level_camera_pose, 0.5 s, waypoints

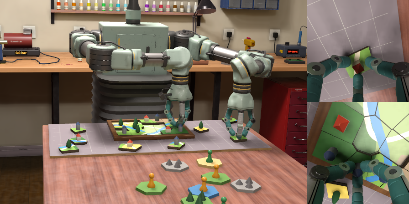R 109 508 1818, 1 100 1, -21 0 98, 10, tips 0 -14 146, 11 6 146, -12 6 146. L 319 513 1731, 1 100 0, 92 -1 39, 28, tips 0 22 147, 19 -11 146, -19 -11 146. Base. Camera 1299, 1 23 97, 100 -3 0
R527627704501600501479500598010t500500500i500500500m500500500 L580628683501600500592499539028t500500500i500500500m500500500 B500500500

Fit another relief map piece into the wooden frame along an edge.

R527627704501600501479500598022t500493500i507504500m493504500 L580629683501600500592499539001t500491499i491505499m509504498
